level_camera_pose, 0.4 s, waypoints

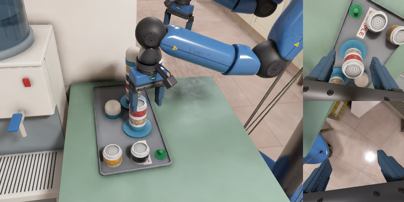R 134 468 1057, -9 100 -2, -82 -6 57, 94. L 12 488 581, -1 100 0, -89 0 -46, 71. Base. Camera 625, 4 63 77, 100 -6 0
R533617514491600498418494557094 L503622395499600500411500454071 B500500500

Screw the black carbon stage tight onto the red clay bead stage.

L504632381500600500479500402071
